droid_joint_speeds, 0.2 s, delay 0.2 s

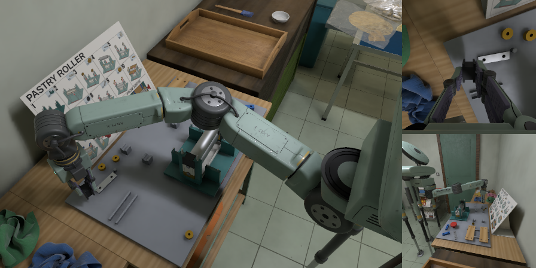R joints 15 103 -92 64 -78 93 69, 835 199 85, 1 0 -100, -33 -95 -1, 23. Torso joints 620. Camera 345 428 845, 29 -56 -77, -88 -47 0

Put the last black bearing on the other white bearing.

[0.66, 0.13, 0.36, 0.62, 0.15, 0.21, -0.12, 0.87, -0.005]
